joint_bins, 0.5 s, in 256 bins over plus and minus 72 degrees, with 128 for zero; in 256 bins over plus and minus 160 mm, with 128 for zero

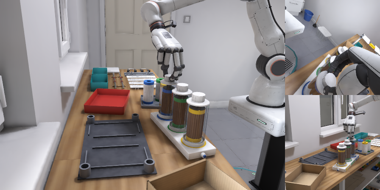R joints 26 20 89 -7 113 -165, 526 -114 231, 0 0 -100, -13 99 0, 40, tips 22 36 176, 34 96 178, 9 97 178, -14 62 79, -32 59 72. Torso joints 468. Base. Camera 1004 759 484, -35 -87 -33, -93 37 3

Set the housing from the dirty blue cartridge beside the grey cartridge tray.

135 107 156 166 79 190 106 128 121 128 127 134 128 128 134 128 128 125 138 129 126 137 128 128 128 128
